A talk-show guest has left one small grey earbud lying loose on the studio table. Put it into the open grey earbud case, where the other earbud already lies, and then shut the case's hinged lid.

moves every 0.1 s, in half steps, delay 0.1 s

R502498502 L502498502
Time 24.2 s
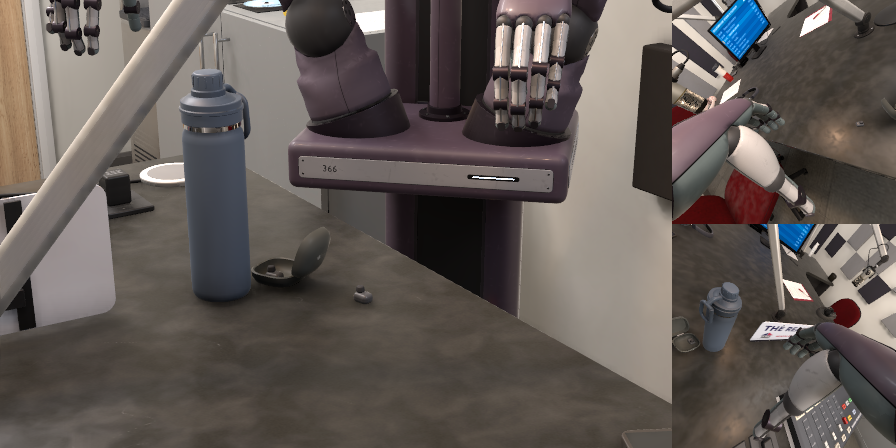C520 R431561586500600500475500403114t515476637i521609641m504609641r487610636l472611618e460499701 L548575546500600500525500597114t515524637i521391641m504391640r487390636l472389618e601501651

Lm500502500
Li498500500m500520499r500512501l500503502
Li496500500m500553482r501549491l498528508
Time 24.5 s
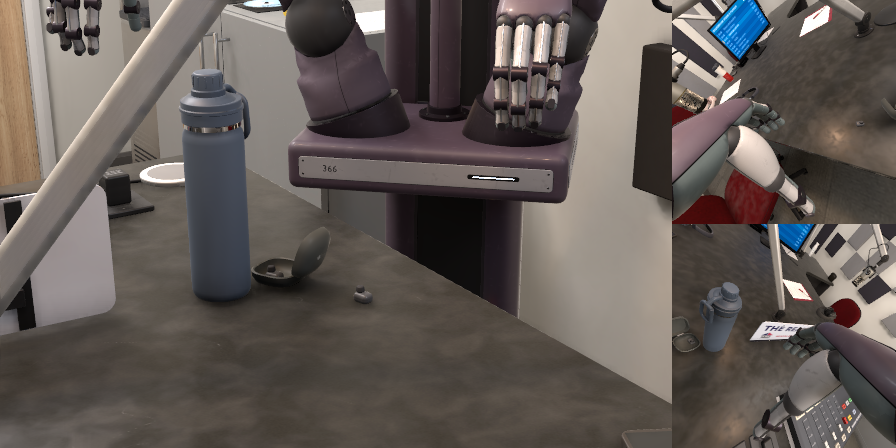C520 R431561586500600500475500403114t515476637i521609641m504609641r487610636l472611618e460499701 L548575546500600500525500597114t515524637i521391641m504392640r487390636l472389618e601501651

Li495500500m502565459r502571464l501567494
Li496500500m503549444r504560438l505575460
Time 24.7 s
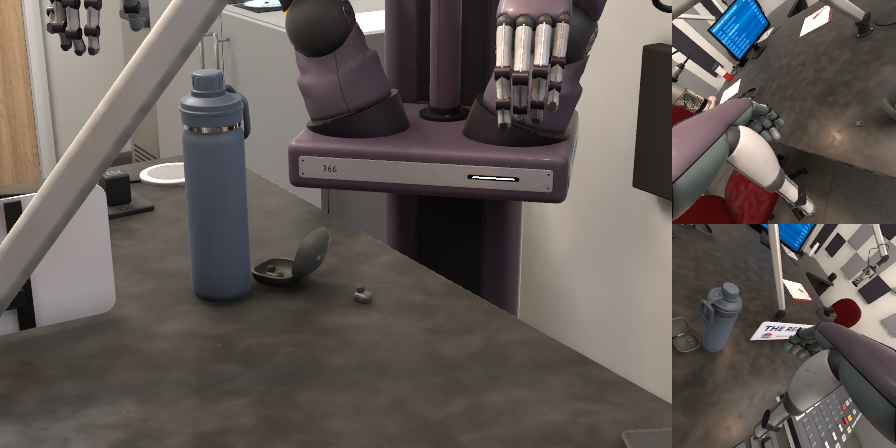C520 R431561586500600500475500403114t515476637i521609641m504609641r487610636l472611618e460499701 L548575546500600500525500597099t515525637i518391641m504431631r488424633l471407625e601501651

Lr503529451l507546439
Lr501506472l504512454
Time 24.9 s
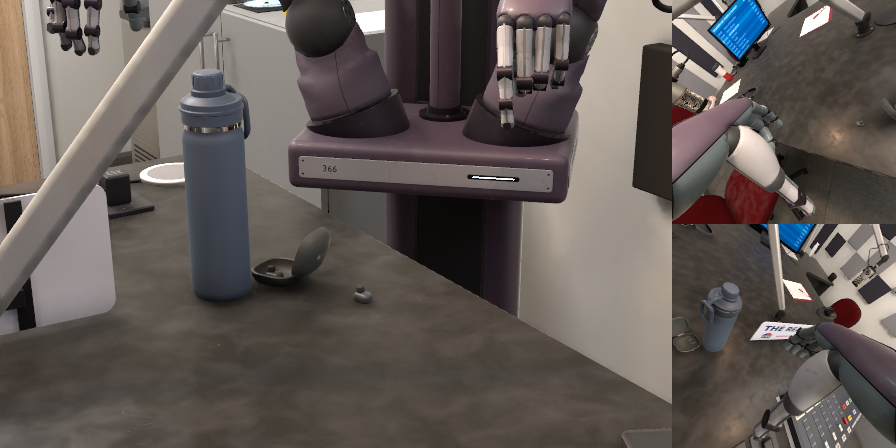C520 R431561586500600500475500403114t515476637i521609641m504609641r487610636l472611618e460499701 L548575546500600500525500597082t515525637i515391641m507464585r491468580l476471584e601501651

Lm500501495r500500490l502498480
Lt500499500i500501500m500500498l501499494
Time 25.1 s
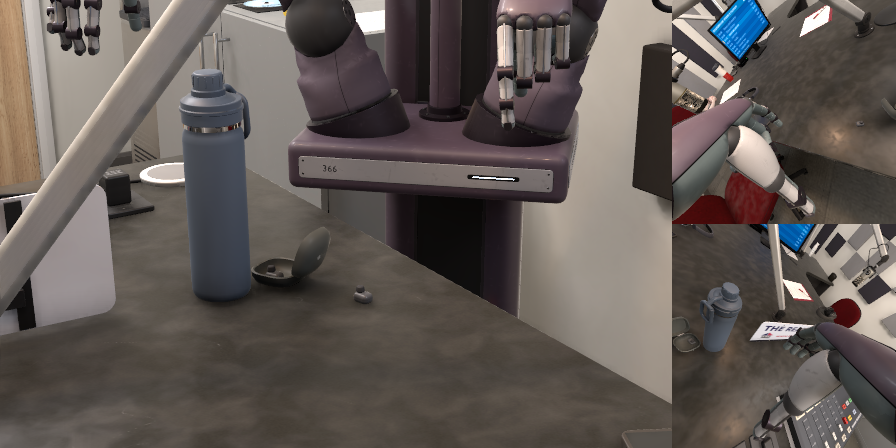C520 R431561586500600500475500403114t515476637i521609641m504609641r487610636l472611618e460499701 L548575546500600500525500597082t515525637i515391641m507465581r491468572l477469565e601501651

L490510499500504502500t500489502i500512500
L472526496502508502500t500487502i500512500
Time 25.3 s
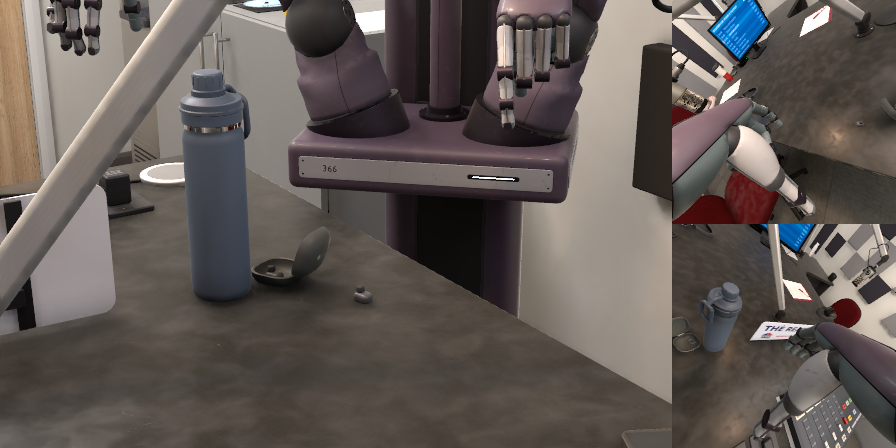C520 R431561586500600500475500403114t515476637i521609641m504609641r487610636l472611618e460499701 L548575546500600500525500597081t515524637i515391641m507465580r491468570l478469563e601501651

L453544492506514504500t500485502i500512500
L437558489508520505500i500512500
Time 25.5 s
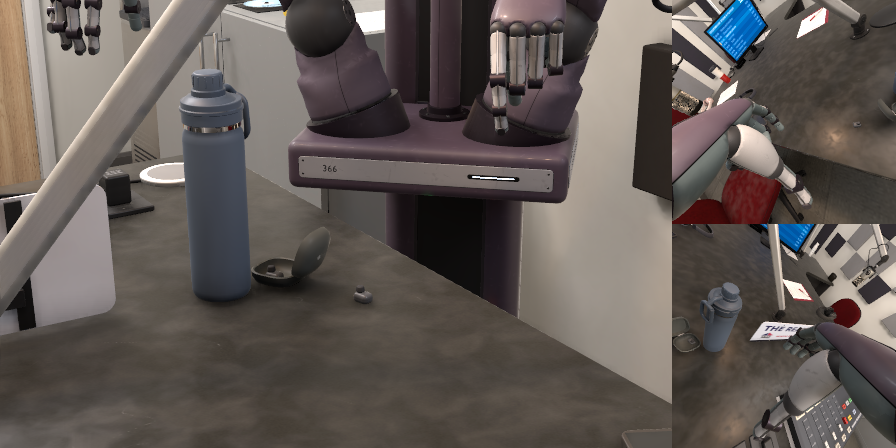C520 R431561586500600500475500403114t515476637i521609641m504609641r487610636l472611618e460499701 L544579545499600501529499596064t515513639i515403641m507465580r491468570l478469562e599502648

L425570486509524507500i500512500
L419578485509526509500i500512500
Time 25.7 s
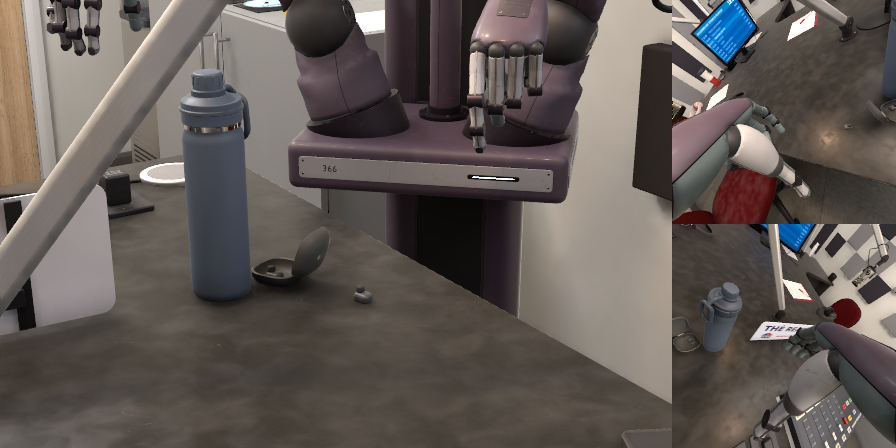C520 R431561586500600500475500403114t515476637i521609641m504609641r487610636l472611618e460499701 L539583545498600504533497594055t515507643i515409641m507465580r491468570l478469562e598503646

L415580483509526509500t500496498i500512500
L415582485511526509500t500491499i500505500
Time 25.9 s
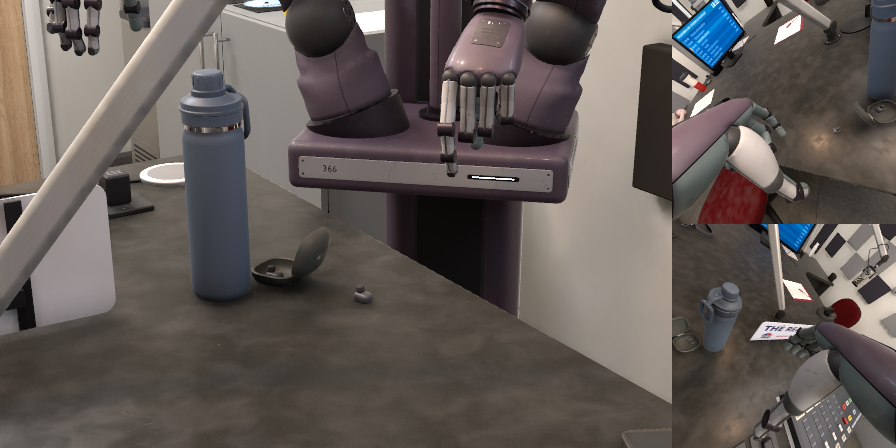C520 R431561586500600500475500403114t515476637i521609641m504609641r487610636l472611618e460499701 L532590543496600507541495591051t515507640i515417641m507465580r491468570l478469562e595506640

L417580485511526509500t500489500i500505500
L421578485511526511500t500489500i500503500
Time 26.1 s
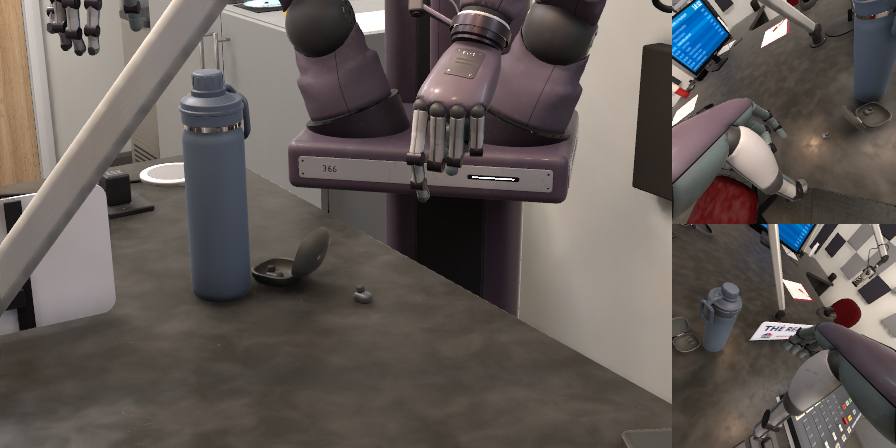C520 R431561586500600500475500403114t515476637i521609641m504609641r487610636l472611618e460499701 L525597542495599511548493587042t515501640i515421641m507465580r491468570l478469562e592510633

L429574486507524511500t500498500i500507499m500500499
L439570489505518508500t500487500i501519496m500500496r500499497l500499498
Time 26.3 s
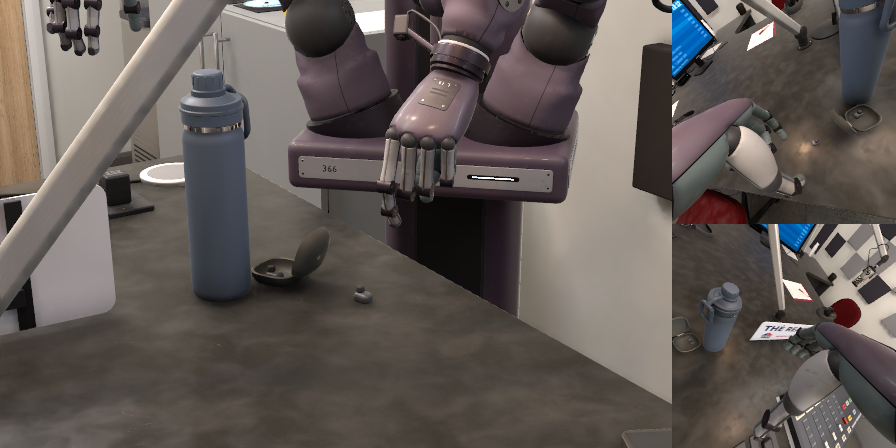C520 R431561586500600500475500403114t515476637i521609641m504609641r487610636l472611618e460499701 L518604541493599515555491583035t515494640i515424641m507465580r491468570l478469562e589515626

L451564492504512504500t499500500i500499500m500501500r500499500l500499500
L462558495t500499500i500494501m500500501r500500501l500500501
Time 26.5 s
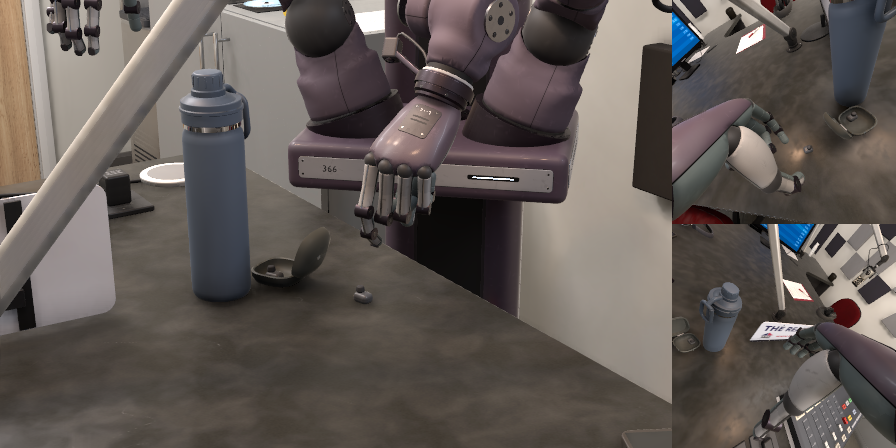C520 R431561586500600500475500403114t515476637i521609641m504609641r487610636l472611618e460499702 L511611539492598517560491579023t515488640i516435639m507465578r491467568l478468561e586523619

L472550496
L482542498
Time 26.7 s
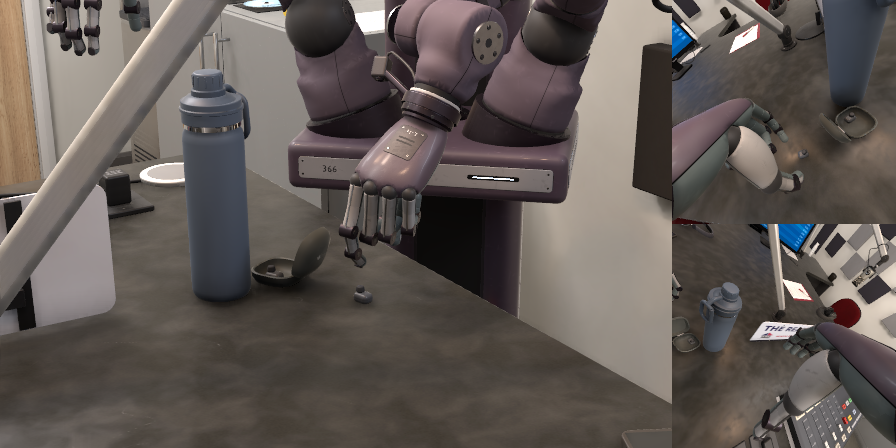C520 R431561586500600500475500403114t515476637i521609641m504609641r487610636l472611618e460499702 L509615539492598518561491579031t515492640i515426640m507465579r491468570l478468562e585524618

L488528499
L494516499
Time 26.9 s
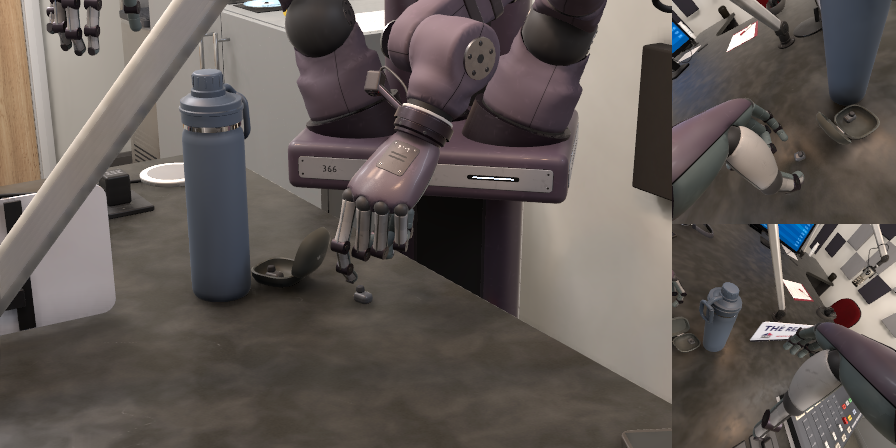C520 R431561586500600500475500403114t515476637i521609641m504609641r487610636l472611618e460499702 L507619539492598518561491579032t515492640i515424640m507465580r491468570l478469563e583526616

hold
hold
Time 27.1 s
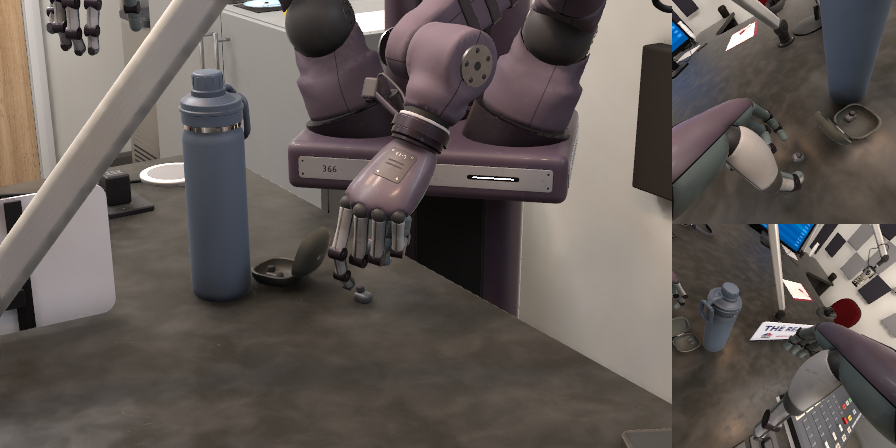C520 R431561586500600500475500403114t515476637i521609641m504609641r487610636l472611618e460499702 L507620539492598518561491579032t515492640i515424640m507465580r491468570l478469563e582527616

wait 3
L502496502
L502496504
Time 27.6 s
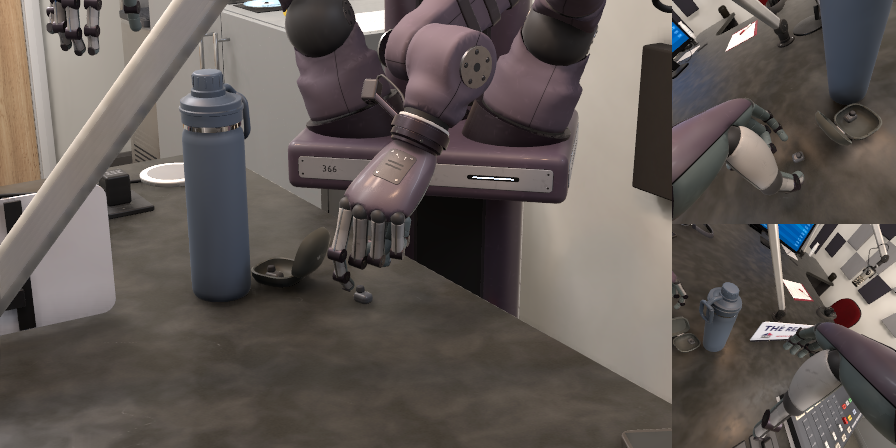C520 R431561586500600500475500403114t515476637i521609641m504609641r487610636l472611618e460499701 L507620538492598517561491579032t515492640i515424640m507465580r491468570l478469563e582527615

hold
hold
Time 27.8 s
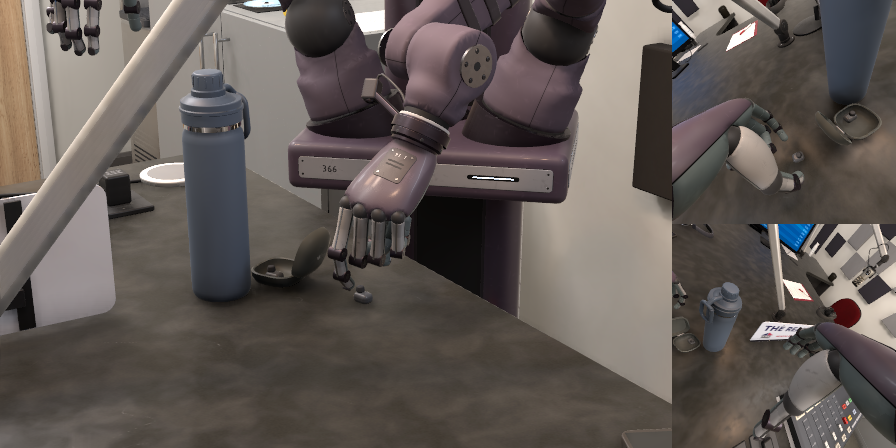C520 R431561586500600500475500403114t515476637i521609641m504609641r487610636l472611618e460499701 L507620539492598517561491579032t515492640i515424640m507465580r491468570l478469563e582527616

L502498502
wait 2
Lt500494500i500507500
L500502502i500511500
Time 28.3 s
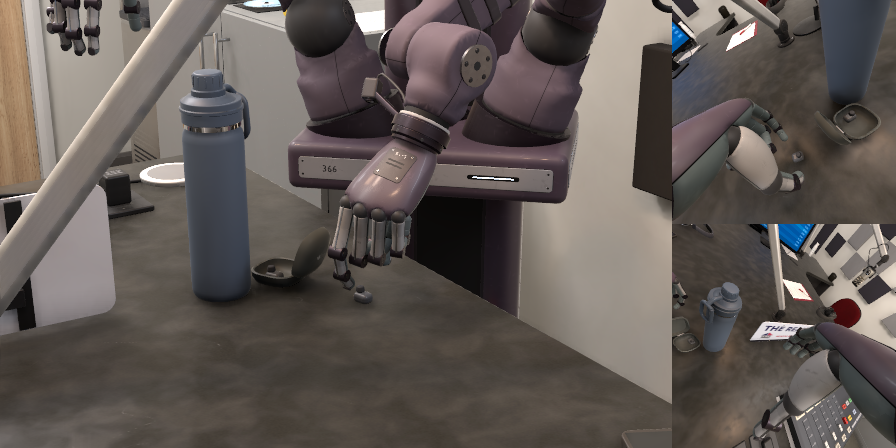C520 R431561586500600500475500403114t515476637i521609641m504609641r487610636l472611618e460499701 L507620539492598517561491579032t515492640i515425640m507465580r491468570l478469563e582527616

L500508502t500492500i500506500
L498512502500502500500t500493500i500504500
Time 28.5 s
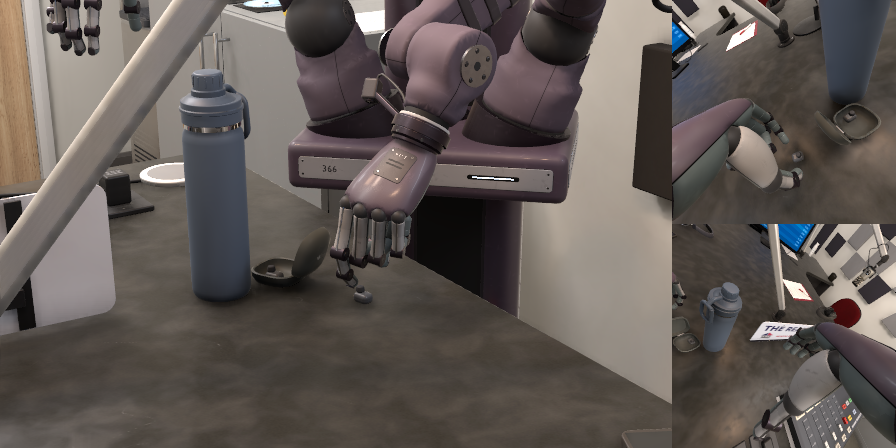C520 R431561586500600500475500403114t515476637i521609641m504609641r487610636l472611618e460499701 L507620539492598517561491579023t515487640i515433640m507465580r491468570l478469563e582527616

L498512502t500499499i500504499r500500499l500500499
L498510502500502502500t501487497i502518495m500500497r500499497l500499497
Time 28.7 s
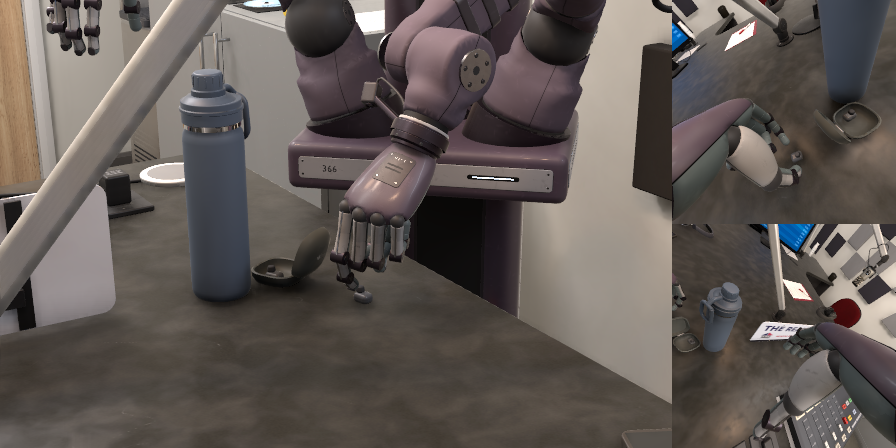C520 R431561586500600500475500403114t515476637i521609641m504609641r487610636l472611618e460499701 L507622539492598518561491578017t515482640i515435640m507465580r491468570l478469563e581528615

L500510502t500497499i500504499m500501500r500500499l499500500
L500510502t501486498i501511497m500500498r500500498l500500499
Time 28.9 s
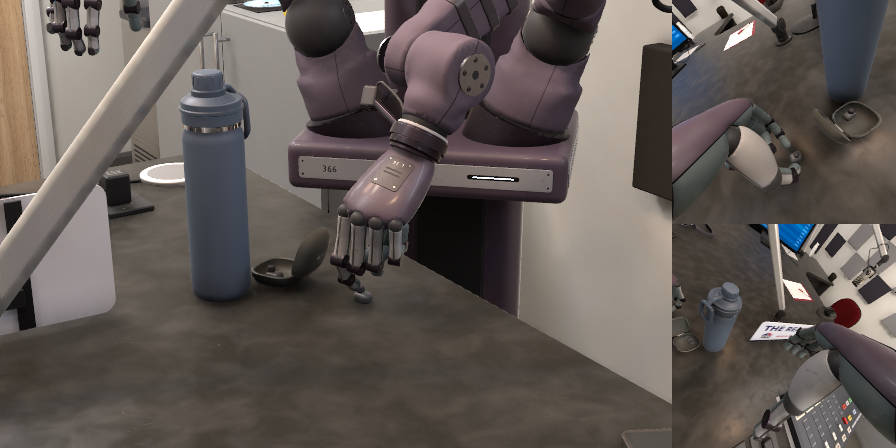C520 R431561586500600500475500403114t515476637i521609641m504609641r487610636l472611618e460499701 L506623539491598518562491578006t516476638i517445637m507465578r491467568l478468561e581528615

L500512502500502500500t499505501i498490503m500500502r500500502l500500502
L500512502r500500502
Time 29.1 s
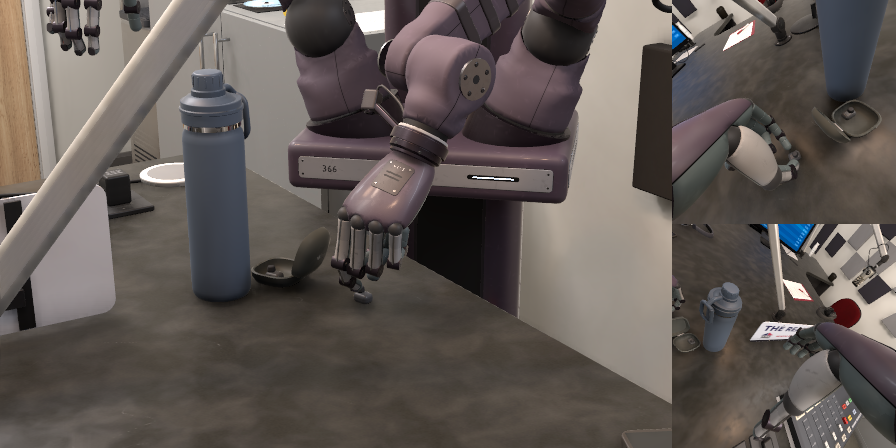C520 R431561586500600500475500403114t515476637i521609641m504609641r487610636l472611618e460499701 L506624539491598518562491578002t516473638i516445638m507465578r491468568l478468561e581529614

L500512502t499508502i499490503
L500512502
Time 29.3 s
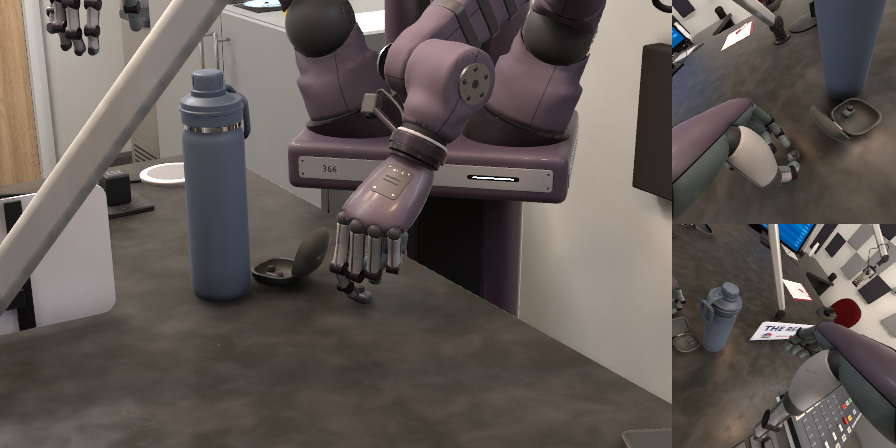C520 R431561586500600500475500403114t515476637i521609641m504609641r487610636l472611618e460499701 L506625539492598518562491578014t515480639i515436640m507465580r491468570l478468563e581529614

L500512502
L500512502
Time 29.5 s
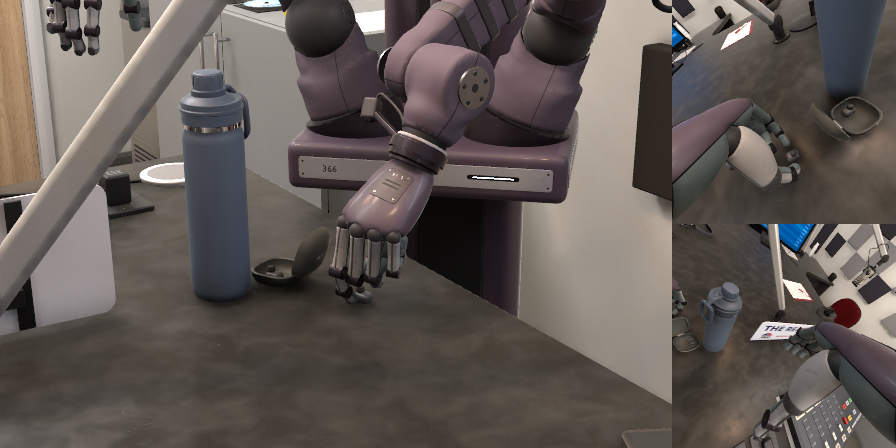C520 R431561586500600500475500403114t515476637i521609641m504609641r487610636l472611618e460499701 L506626539492598518562491578015t515481640i515435641m507465580r491468570l478468563e581530614

L502510502
L502510502
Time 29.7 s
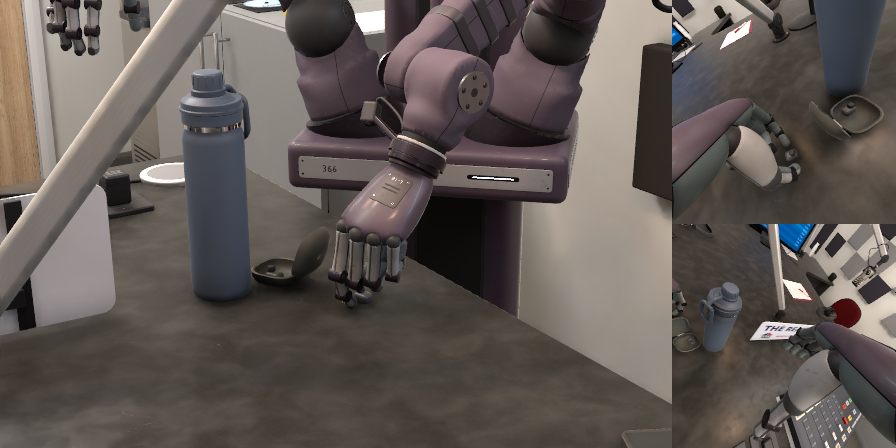C520 R431561586500600500475500403114t515476637i521609641m504609641r487610636l472611618e460499701 L506627539492598518562491578015t515481640i515435641m507465580r491468570l478468563e581530614

L502514502
L502498502
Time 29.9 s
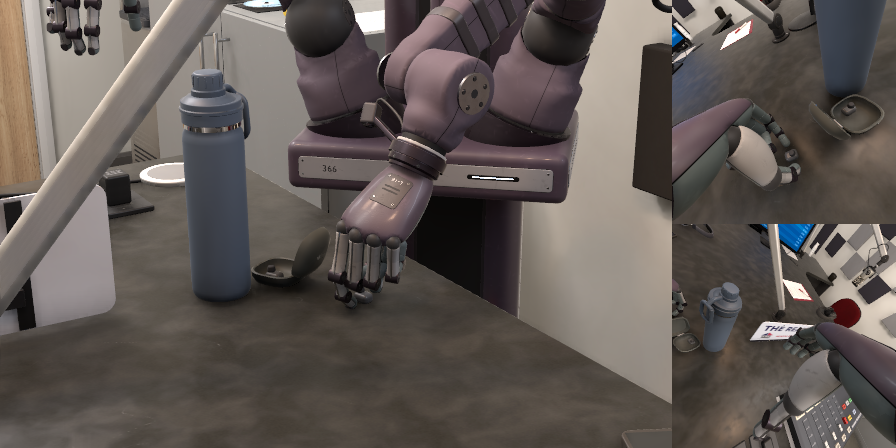C520 R431561586500600500475500403114t515476637i521609641m504609641r487610636l472611618e460499701 L506627539491598517562492578015t515481640i515437640m507465580r491468570l478468563e580530613

hold
Li499498501
